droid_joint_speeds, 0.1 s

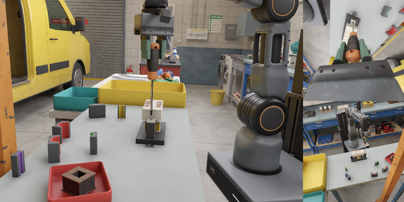R joints 1 -5 94 0 91 -107, 403 -8 259, 0 0 -100, 96 26 0, 31. Torso joints 375. Base. Camera 535 723 298, -17 -96 -22, -98 17 4

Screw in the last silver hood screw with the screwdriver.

[0.00, -0.02, 0.03, 0.00, -0.03, -0.03, 1.00, 0.000, 0.000, 0.000, 0.00]
